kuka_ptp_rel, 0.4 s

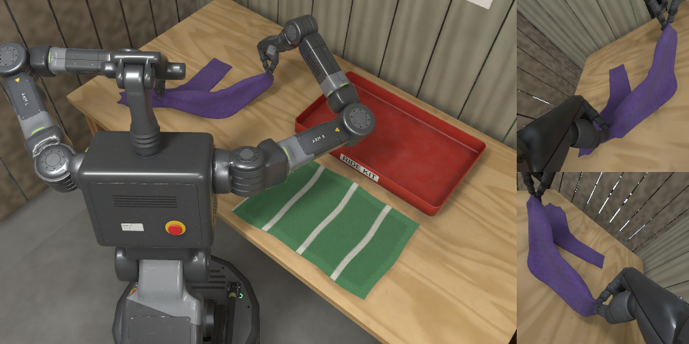R joints 90 59 -56 95 94 -78 -13, 557 -274 907, 0 0 -100, 68 73 0, 0, tips 15 36 125, 17 50 125, 6 45 63, -10 43 56, -22 42 51. L joints 118 34 -86 127 71 -87 84, 444 49 908, 0 0 -100, -98 18 0, 0, tips 15 -40 125, 16 -54 126, 6 -45 63, -10 -43 56, -22 -42 51. Torso joints 146. Base. Camera -640 -263 1968, 60 1 -80, 2 -100 0

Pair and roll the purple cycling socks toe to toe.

R: PTP_REL {A1 6.54, A2 -13.03, A3 -2.91, A4 -9.16, A5 -0.62, A6 -2.47, A7 -1.49}
L: PTP_REL {A1 3.74, A2 8.83, A3 2.23, A4 1.67, A5 5.16, A6 -3.23, A7 -1.72}
